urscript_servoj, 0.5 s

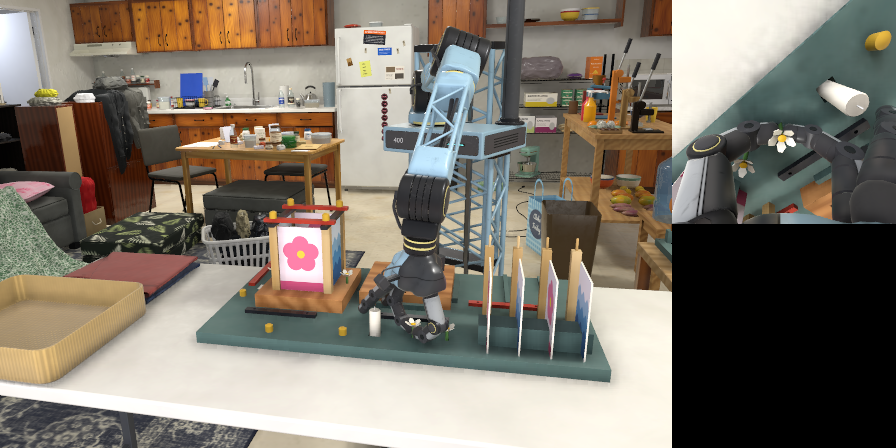R joints -40 74 -21 56 20 58 126, 804 425 31, -3 -10 -99, -24 -96 10, 1, tips 0 -17 157, 30 119 162, 0 8 159, -30 119 162. Torso joints 607. Base. Camera 1642 988 542, -71 -64 -27, -66 75 -3
servoj([-0.7059, 1.2927, -0.3706, 0.9726, 0.3474, 1.0078, 2.1984])
rq_move(253)
set_thumb([0.000, -0.017, 0.157])
set_index([0.030, 0.119, 0.162])
set_middle([0.000, 0.008, 0.159])
set_ring([-0.030, 0.119, 0.162])
set_torso([0.607])
set_base([0.000, 0.000, 0.0000])

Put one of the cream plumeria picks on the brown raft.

servoj([-0.7098, 1.2577, -0.3748, 0.9922, 0.3429, 1.0238, 2.1955])
rq_move(255)
set_thumb([0.000, -0.013, 0.155])
set_index([0.030, 0.104, 0.172])
set_middle([0.000, 0.001, 0.156])
set_ring([-0.030, 0.103, 0.172])
